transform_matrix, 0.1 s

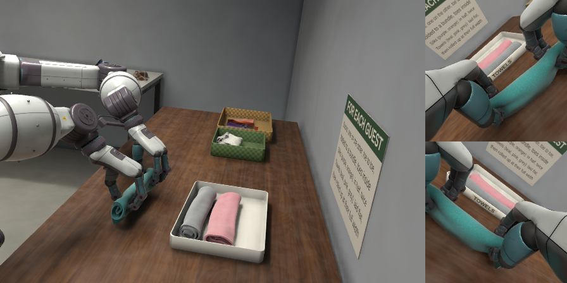R 771 -133 863, 5 -1 -100, 100 3 5, 10, tips 23 44 152, 29 75 154, 5 75 153. L 792 32 863, 5 -1 -100, -96 28 -5, 15, tips 23 -37 154, 29 -73 155, 6 -72 155. Base. Camera 1093 -1069 1402, -10 94 -33, 99 14 9
right matrix: -0.030 0.998 0.049 0.771 0.999 0.031 -0.011 -0.133 -0.012 0.048 -0.999 0.863; gripper: 0.010; thumb: 0.023 0.044 0.152; index: 0.029 0.075 0.154; middle: 0.005 0.075 0.153
left matrix: -0.277 -0.959 0.053 0.792 -0.961 0.277 -0.009 0.032 -0.006 -0.054 -0.999 0.863; gripper: 0.015; thumb: 0.023 -0.037 0.154; index: 0.029 -0.073 0.155; middle: 0.006 -0.072 0.155
base: 0.000 0.000 0.000

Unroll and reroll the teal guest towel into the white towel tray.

right matrix: -0.029 0.998 0.048 0.771 1.000 0.029 -0.011 -0.133 -0.013 0.048 -0.999 0.864; gripper: 0.001; thumb: 0.022 0.052 0.149; index: 0.029 0.069 0.152; middle: 0.006 0.072 0.152
left matrix: -0.277 -0.959 0.053 0.792 -0.961 0.277 -0.009 0.032 -0.006 -0.054 -0.999 0.864; gripper: 0.000; thumb: 0.022 -0.040 0.153; index: 0.029 -0.070 0.154; middle: 0.006 -0.070 0.154
